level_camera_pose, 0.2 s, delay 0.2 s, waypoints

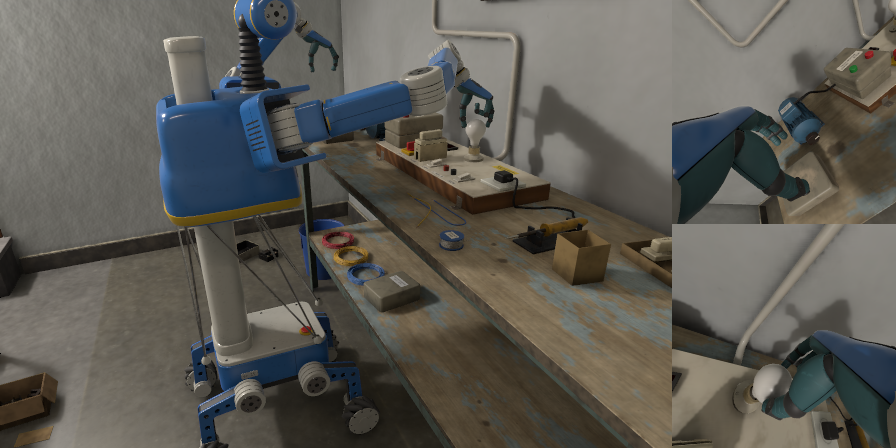R 409 334 1432, 0 100 0, 99 0 -13, 36, tips 14 12 124, 15 80 125, 6 45 63. L -58 198 1877, -1 100 0, -94 -1 -33, 68, tips 15 -5 124, 21 -89 125, 4 -89 126. Base. Camera 1298, -2 41 91, 100 5 0
R602584608500600500599500487036t500500500i500500500m500500500 L485550719499600500406499467068t500500500i500500500m500500500 B500500500

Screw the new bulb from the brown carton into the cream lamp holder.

R602584608500600500599500486050t501490500i500510500m500499508 L485550719500600499406499466069
